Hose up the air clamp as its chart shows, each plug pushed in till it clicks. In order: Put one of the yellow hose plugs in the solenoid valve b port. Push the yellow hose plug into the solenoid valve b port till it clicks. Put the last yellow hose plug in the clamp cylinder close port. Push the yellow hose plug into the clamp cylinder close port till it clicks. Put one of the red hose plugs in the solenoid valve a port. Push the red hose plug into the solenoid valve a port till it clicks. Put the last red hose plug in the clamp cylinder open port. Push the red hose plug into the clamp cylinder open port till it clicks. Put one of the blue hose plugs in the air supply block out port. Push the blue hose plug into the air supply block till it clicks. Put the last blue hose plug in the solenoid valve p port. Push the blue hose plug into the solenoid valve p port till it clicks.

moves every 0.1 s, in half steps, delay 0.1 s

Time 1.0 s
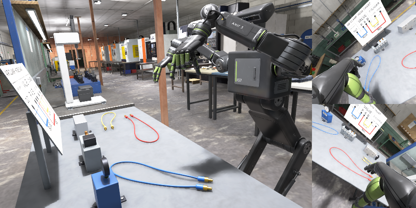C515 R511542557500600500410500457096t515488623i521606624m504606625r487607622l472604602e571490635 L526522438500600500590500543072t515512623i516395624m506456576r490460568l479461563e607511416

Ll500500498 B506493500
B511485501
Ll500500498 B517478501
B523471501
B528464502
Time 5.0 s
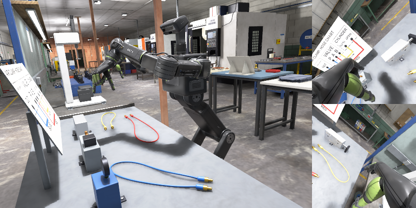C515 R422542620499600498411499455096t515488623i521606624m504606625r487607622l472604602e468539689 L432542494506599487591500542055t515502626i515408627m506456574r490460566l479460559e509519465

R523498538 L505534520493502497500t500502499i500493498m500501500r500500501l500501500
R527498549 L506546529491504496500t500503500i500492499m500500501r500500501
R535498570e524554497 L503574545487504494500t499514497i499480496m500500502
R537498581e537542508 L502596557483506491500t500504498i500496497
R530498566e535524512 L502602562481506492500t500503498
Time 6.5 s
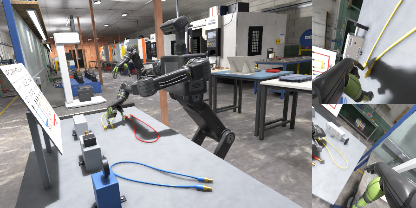C515 R432542641499600500411499455096t515488623i521606624m504606625r487607622l472604602e474556688 L433597535517586451595500532048t514496624i515411624m506456574r490460566l478461559e487544500

hold
hold
hold
hold
R503498498
R505496497 L503496498
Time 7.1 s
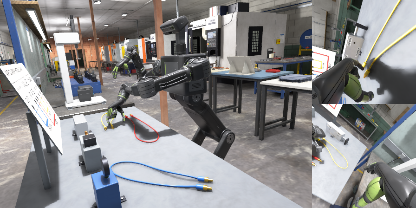C515 R432542641499600500411499455096t515488623i521606624m504606625r487607622l472604602e474556688 L433597535516586451595500532048t515496624i515411624m506456574r490460566l478461559e487545500

hold
hold
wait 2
L502502499
L499506498
L497508499
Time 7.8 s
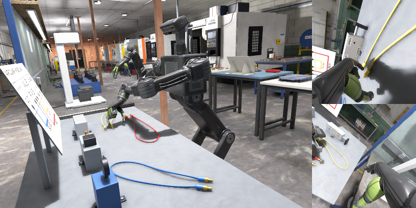C515 R432542641499600500411499455096t515488623i521606624m504606625r487607622l472604602e474556688 L433598534516586451595500532048t515496624i515411624m506456574r490460566l478461559e487545500

L497506499
L499506498
L502506499
L504506500
L503504498
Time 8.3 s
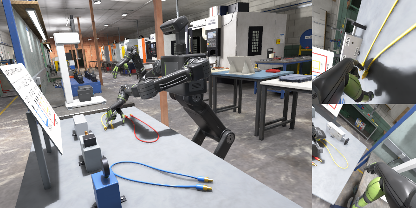C515 R432542641499600500411499455096t515488623i521606624m504606625r487607622l472604602e474556688 L432600535516586451595500532048t515496624i515411624m506456574r490460566l478461559e487546500

L502504499
L502506499e503518505
L503506501e504524507
L503504498e503518505
L503502498
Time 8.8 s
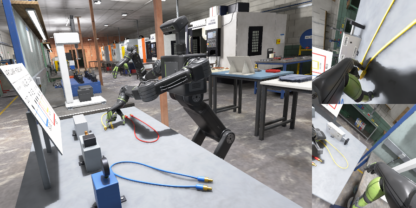C515 R432542641499600500411499455096t515488623i521606624m504606625r487607622l472604602e474556688 L432602534516586451595500532048t515496624i515411624m506456574r490460566l478461559e488550501

L503504498
L502498499t497499500
hold
Lt500500499
Lt502500500
hold
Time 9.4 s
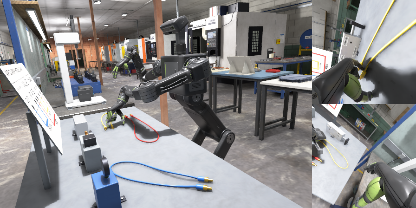C515 R432542641500600500411499455096t515488623i521606624m504606625r487607622l472604602e474556688 L432602534516586451595500532047t514496623i515411624m506456574r490460566l478461559e488550501

hold
L507500496t501499498i500503496
L510504494t500494493i500510485
L510508494t501490485i500505492
L510508494t501489485i501507488
L509506495t501496492
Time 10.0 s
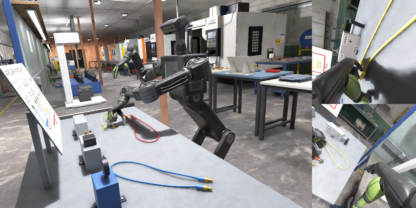C515 R432542641499600500411499455096t515488623i521606624m504606625r487607622l472604602e474556688 L433603534516586451595500532035t515488614i515418614m506456574r490460566l478461559e489551499

L510506497t500496495i501506494
L506504499t500496498i500503498
L502502496t501490498i500505500
L498500497t501495499i501505500
L498500497t501491500i501510500
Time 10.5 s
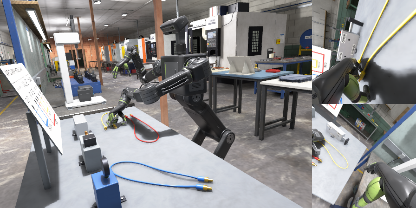C515 R432542641499600500411499455096t515488623i521606624m504606625r487607622l472604602e474556688 L434605533516586451595500532022t516479606i516426608m506456574r490460566l478461559e489552499

L496500498t500501500i500502499
L495500496t500495498i501507497m500500497r500499498l501499498
L495500496t501497500i501505500m500500501r500500501l500499500
L498498497t501491500i500504501m500500501r500500501l500500501
L499498498500500500500t501495501i500503502
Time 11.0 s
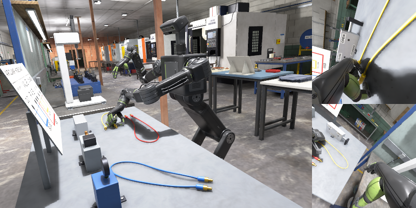C515 R432542641499600500411499455096t515488623i521606624m504606625r487607622l472604602e474556688 L432605532517586451595500532011t517472606i518435607m506456573r490460565l479461558e489552499

Lt500499501i500503501
Lt500501500i501504500
Lt500499500i501505500
Lt500497500i501505500
Lt500496500i500504501
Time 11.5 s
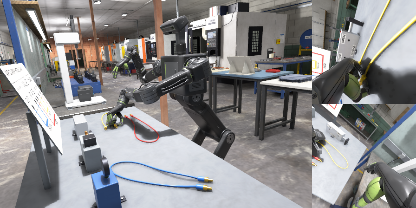C515 R432542641499600500411499455096t515488623i521606624m504606625r487607622l472604602e474556688 L432605532517586451595500532005t518469606i519440607m506456574r490460566l478461560e489552499

Lt500496498i500504498r500500499l501500499
Lt502488493i502511493m500500497r500500497l501499498
Lt503481488i504517488l501500497
Lt502484491i503514491m500500497r500500497
Lt501490495i502510495m500500497r500500497l501500497
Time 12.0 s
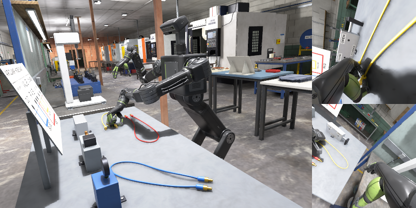C515 R432542641500600500411499455096t515488623i521606624m504606625r487607622l472604602e474556688 L432605532517586451595500532002t518466606i518442607m506456572r490460564l479461557e489552499

Lt500492496i501508496m500500497r500500497
Lt500491496i501509495m500500497r500500497l500500498
Lt500492496m500500497r500500497l500500498
Li502508496m500500497l500500498
L503496498m500500497r500499497l500499498
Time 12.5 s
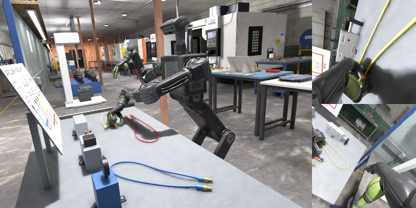C515 R432542641499600500411499455096t515488623i521606624m504606625r487607622l472604602e474556688 L432605532517586451595500532002t518466606i518442607m506456567r490460560l479461554e489552499

L503490498m500500497l500499498
L504478491500506500500
L508466479500514500500
L511458461500524500500i501508495m500499498r499499499l500499499
L514456442500536500500
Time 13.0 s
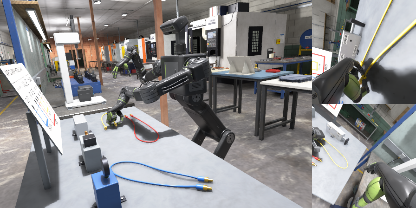C515 R432542641500600500411499455096t515488623i521606624m504606625r487607622l472604602e474556688 L433600529513586450597500525002t517466606i519441607m506456564r491459557l479460552e491548491

L517454431500542500500e551456402
L520454428502544499500t501492496i501509495r500498499l500499500e562454402
L520456428502544499500e574458406
L520458428502546499500
L520464428501546502500t502489495i502511493
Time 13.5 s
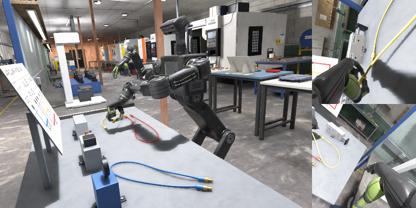C515 R432542641499600500411499455096t515488623i521606624m504606625r487607622l472604602e474556688 L436588510493586449599499485003t518466606i519441607m506455562r490457556l478458551e509537465

L521478422501544502500t502487494i502513492
L522488419502544499500t502485492i502515490
L521492418502546499500t502483491i501517489
L521496418503546501500t502481489i502518487
L521498418503544501500e578470474
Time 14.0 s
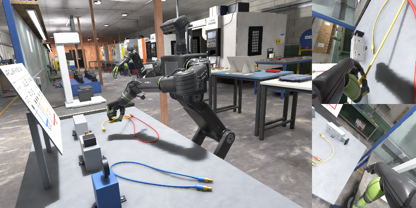C515 R433542641499600500411499455096t515488623i521606624m504606625r487607622l472604602e474556688 L440584489472586457583499445002t518466606i519442607m506455562r490457556l478458551e536532450

Re497500499 L520496420500542500500t503479488i504520487e562466484
Re499498498 L517494427501538502500e548476490
L514496431501534502500e535494493
L511498433500534500500t502480488e519512496
L503498435500534500500t501484491i503516490l500500499e504520500
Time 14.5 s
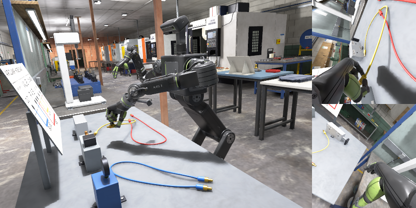C515 R433542641499600500411499455096t515488623i521606624m504606625r487607622l472604602e474556688 L444584469459586470558500419002t519466606i518442608m506455562r490457556l478458551e548528447

L488498449501526502500t500489494i502512493m500499499r500499499
L474496464501514502500t500491496i502511494
L473498479
L478498487m500500501
L490498495497500499500
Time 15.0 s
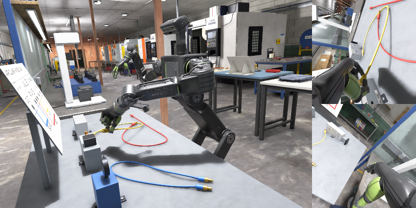C515 R432542641499600500411499455096t515488623i521606624m504606625r487607622l472604602e474556688 L438584458454586478545501411003t518466606i518442608m506454561r490456555l478458550e542532448

hold
hold
hold
hold
L502490499499500503500
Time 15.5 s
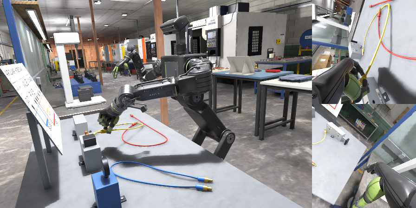C515 R433542641499600500411499455096t515488623i521606624m504606625r487607622l472604602e474556688 L438584458454586477545500411003t518466606i518442608m506454562r490456555l478458550e542531448

L502484499499500505500
L503480501497500507500
L503482501497500507500
hold
L502496499
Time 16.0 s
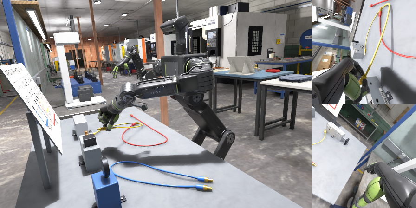C515 R433542641499600500411499455096t515488623i521606624m504606625r487607622l472604602e474556688 L438580458450583475545500411003t518466606i518442608m506454562r490456555l478458550e544531448

hold
hold
L502510499501504497500
L500524500503506493500
L497536499505508490500
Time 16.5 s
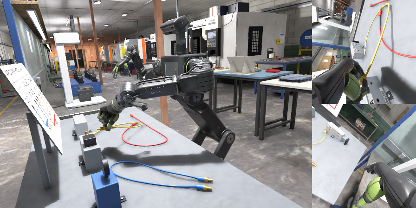C515 R433542641499600500411499455096t515488623i521606624m504606625r487607622l472604602e474556688 L437582458451584476543500410003t518466607i518442608m506454562r490456555l478458550e542532448

L496544500506510487500e464516510
L496546500505510485500e461514512
L496542500506510487500e459516513
L497530499
L498514497501502497500
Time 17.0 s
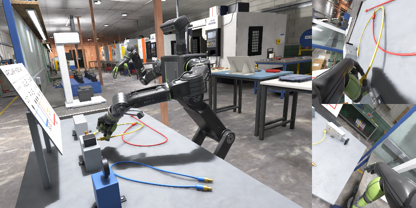C515 R432542641500600500411499455096t515488623i521606624m504606625r487607622l472604602e474556688 L436594458460590485535500406003t518466607i518442608m506454562r490456555l478458550e533536451

L499504498
hold
hold
hold
hold
L501498497
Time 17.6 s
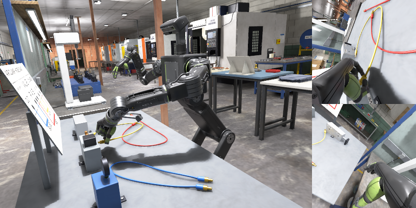C515 R432542641499600500411499455096t515488623i521606624m504606625r487607622l472604602e474556688 L435595458461591485535500406003t518466607i518442608m506454562r490456555l478458550e532537451

L498498497
L496498498
L496496498
L498496497
L498498497
